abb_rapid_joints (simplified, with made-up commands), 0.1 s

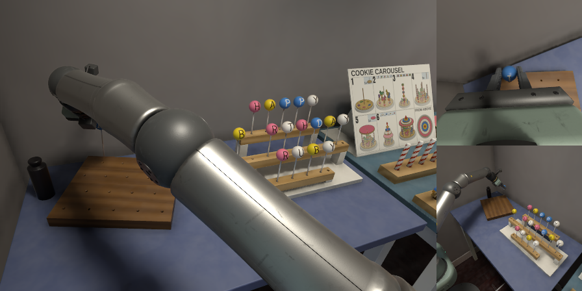R joints -35 64 -24 39 -10 49 53, 817 289 158, 64 -18 -75, -31 -95 -4, 32. Torso joints 531. Base. Camera 45 266 543, 78 -35 -52, -37 -93 6
MoveAbsJ [-35.1,63.6,-23.9,38.7,-9.6,49.2,53.3], v10, fine, tool0;
g_MoveTo 32.2;
Set_torso [531.2];
Set_base [0.0,0.0,0.0];

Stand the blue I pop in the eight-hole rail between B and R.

MoveAbsJ [-34.6,55.2,-23.3,50.4,-10.0,43.9,49.3], v500, fine, tool0;
g_MoveTo 30.4;
